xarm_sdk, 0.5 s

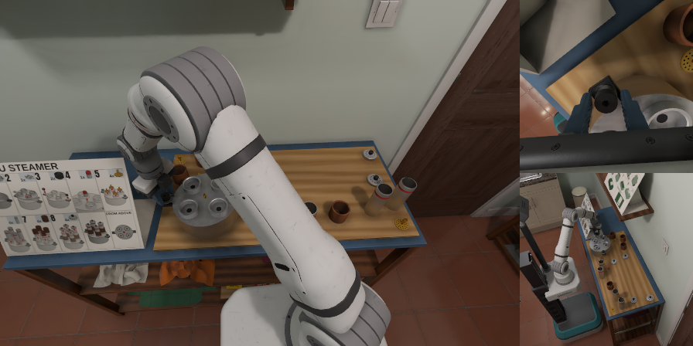R 461 393 124, 1 0 -100, 84 -54 0, 36. Base. Camera 0 142 753, 64 -6 -77, -10 -100 0
arm.set_servo_cartesian([461.0, 393.3, 123.8, 179.7, -0.1, 57.5])
arm.set_gripper_position(278)
base.move(0.0, 0.0, 0.0)

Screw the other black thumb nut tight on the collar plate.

arm.set_servo_cartesian([461.3, 393.6, 124.3, 179.7, 0.3, 127.6])
base.move(-0.1, 0.0, 0.0)
